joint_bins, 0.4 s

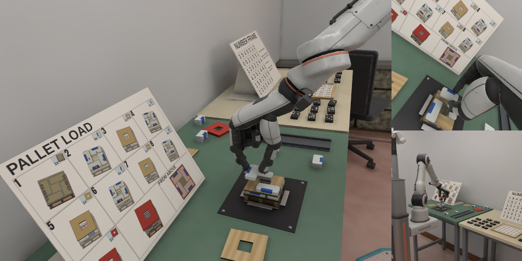R joints -32 13 117 -56 30 66, 583 264 91, 0 1 -100, 100 -3 0, 10, tips 21 44 176, 22 85 178, 9 64 89, -14 61 79, -31 59 72. Torso joints 479. Base. Camera 419 871 483, 41 -81 -42, -90 -42 -9

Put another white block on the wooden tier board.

127 137 130 113 122 149 0 129 128 128 128 128 128 128 128 128 128 128 128 128 128 128 128 128 128 128
